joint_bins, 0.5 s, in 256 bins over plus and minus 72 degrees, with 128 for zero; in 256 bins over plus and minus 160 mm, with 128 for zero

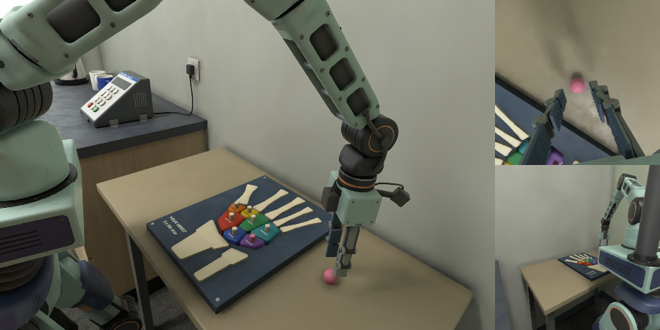R joints 32 52 12 88 -15 41 10, 542 -222 70, 0 0 -100, -40 -92 0, 43. Torso joints 402. Base. Camera 152 -527 516, 43 77 -47, 89 -46 5

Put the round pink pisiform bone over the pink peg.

128 132 128 127 127 125 128 79 128 128 128 128
